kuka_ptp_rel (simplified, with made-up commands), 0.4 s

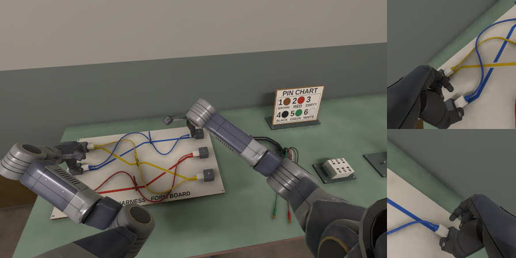R joints 19 48 -61 78 15 -74 42, 605 -81 64, 2 -3 -100, 100 1 2, 23, tips 17 21 124, 15 74 126, 7 44 68, -10 42 60, -22 40 54. L joints -24 37 69 98 -7 -85 -51, 507 340 65, 1 2 -100, -100 1 -1, 22, tips 18 -22 124, 15 -74 125, 7 -43 69, -10 -40 60, -22 -40 54. Torso joints 582. Base. Head -9 49. Camera 112 -12 640, 65 -10 -75, -15 -99 0

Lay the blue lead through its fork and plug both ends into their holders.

R: PTP_REL {A1 1.70, A2 2.05, A3 2.48, A4 12.24, A5 3.25, A6 -13.06, A7 0.63}
R: GRIP(24.8)
R: SET_thumb({thumb_x 0.1, thumb_y 1.6, thumb_z 0.2})
R: SET_index({index_x 0.0, index_y -1.1, index_z 0.0})
R: SET_middle({middle_x 0.0, middle_y -0.8, middle_z 3.5})
R: SET_ring({ring_x 0.1, ring_y -2.6, ring_z 3.7})
R: SET_little({little_x 0.4, little_y -0.3, little_z 4.5})
L: PTP_REL {A1 4.32, A2 8.63, A3 -5.34, A4 3.32, A5 -7.24, A6 -10.24, A7 0.50}
L: GRIP(24.0)
L: SET_thumb({thumb_x -1.2, thumb_y -0.4, thumb_z -0.5})
L: SET_middle({middle_x 0.0, middle_y -0.6, middle_z 2.8})
L: SET_ring({ring_x 0.1, ring_y 0.3, ring_z 1.0})
L: SET_little({little_x 0.9, little_y 1.6, little_z 4.4})
